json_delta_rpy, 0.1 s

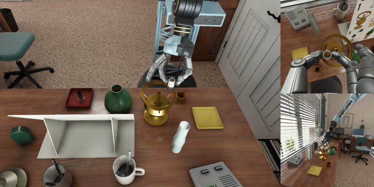R 713 -129 256, 43 -10 -90, -22 -97 0, 21, tips 0 -24 175, 30 94 176, 0 20 177, -30 96 176. Camera 1240 -246 754, -66 -2 -75, -4 100 1

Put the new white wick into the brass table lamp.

{"arm": {"position": {"x": 1.0, "y": -11.1, "z": -3.3}, "rotation": {"roll": 0.1, "pitch": 0.1, "yaw": -0.3}, "grip": 0.04}}
